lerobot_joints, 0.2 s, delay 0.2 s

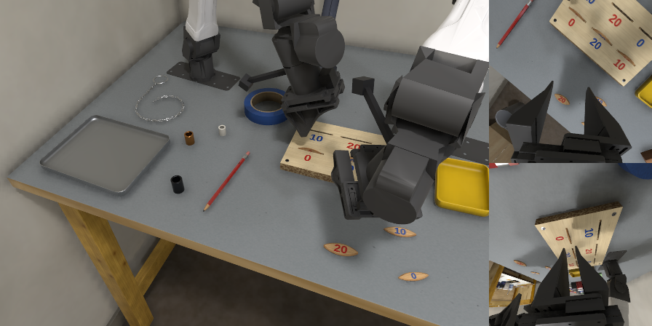R joints 62 17 96 47 76 -32, 228 57 70, -6 40 -92, -99 -12 1, 18. L joints 6 20 90 79 70 38, 342 188 110, -17 -33 -93, -57 80 -18, 59. Camera 793 268 568, -61 -38 -70, -49 87 -5
{"right_j1.pos": 62.3, "right_j2.pos": 17.5, "right_j3.pos": 96.2, "right_j4.pos": 46.9, "right_j5.pos": 76.2, "right_j6.pos": -32.3, "right_grip.pos": 23, "left_j1.pos": 5.5, "left_j2.pos": 19.8, "left_j3.pos": 90.2, "left_j4.pos": 78.8, "left_j5.pos": 69.7, "left_j6.pos": 37.7, "left_grip.pos": 78}

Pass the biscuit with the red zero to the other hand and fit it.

{"right_j1.pos": 60.9, "right_j2.pos": 13.2, "right_j3.pos": 95.1, "right_j4.pos": 51.8, "right_j5.pos": 75.9, "right_j6.pos": -33.3, "right_grip.pos": 23, "left_j1.pos": 5.5, "left_j2.pos": 19.8, "left_j3.pos": 90.2, "left_j4.pos": 78.8, "left_j5.pos": 69.7, "left_j6.pos": 37.7, "left_grip.pos": 78}
